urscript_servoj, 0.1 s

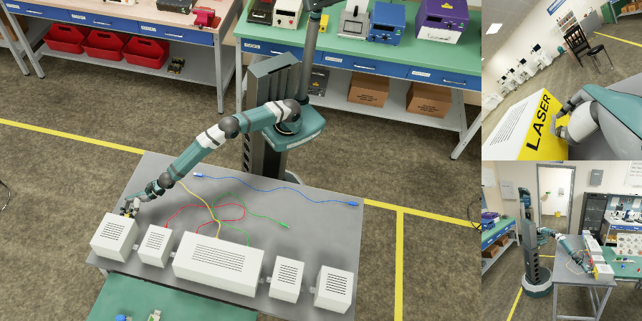R joints 88 71 50 -10 92, 116 -876 911, 62 -74 -27, -78 -57 -25, 4, tips 5 35 122, 17 62 126, 7 45 62. Torso joints 581. Base. Camera 1067 -870 2369, -53 31 -79, 51 86 0
servoj([1.5434, 1.2474, 0.8790, -0.1829, 1.6070])
rq_move(246)
set_thumb([0.005, 0.035, 0.122])
set_index([0.017, 0.062, 0.126])
set_middle([0.007, 0.045, 0.062])
set_torso([0.581])
set_base([0.000, 0.000, 0.0000])

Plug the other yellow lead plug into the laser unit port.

servoj([1.5375, 1.2585, 0.8595, -0.1763, 1.6085])
rq_move(255)
set_thumb([0.020, 0.072, 0.104])
set_index([0.024, 0.022, 0.103])
